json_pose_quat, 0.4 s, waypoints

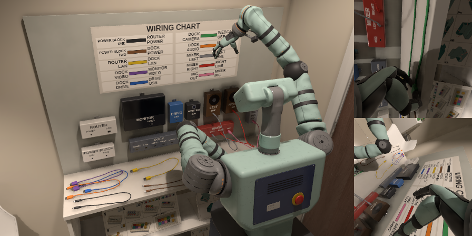R 534 -83 606, 44 -29 -85, 27 94 -18, 81, tips 13 -10 103, 18 89 104, 3 90 105. L 420 52 1, 9 62 -78, -100 9 -4, 5, tips 14 -27 90, 16 -51 91, 5 -37 56. Base. Camera -506 530 921, 82 -30 -48, -34 -94 1
{"right": {"position": [0.534, -0.083, 0.606], "rotation": [0.246, 0.110, 0.955, -0.125], "gripper": 0.081, "thumb": [0.013, -0.010, 0.103], "index": [0.018, 0.089, 0.104], "middle": [0.003, 0.090, 0.105]}, "left": {"position": [0.420, 0.052, 0.001], "rotation": [0.257, -0.641, 0.692, 0.208], "gripper": 0.005, "thumb": [0.014, -0.027, 0.090], "index": [0.016, -0.051, 0.091], "middle": [0.005, -0.037, 0.056]}, "base": [0.000, 0.000, 0.000]}

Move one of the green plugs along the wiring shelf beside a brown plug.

{"right": {"position": [0.535, -0.083, 0.605], "rotation": [0.246, 0.110, 0.955, -0.126]}, "left": {"position": [0.421, 0.054, 0.021], "rotation": [0.257, -0.641, 0.692, 0.210], "gripper": 0.000, "thumb": [0.017, -0.046, 0.079], "index": [0.020, -0.032, 0.079], "middle": [0.005, -0.037, 0.053]}}
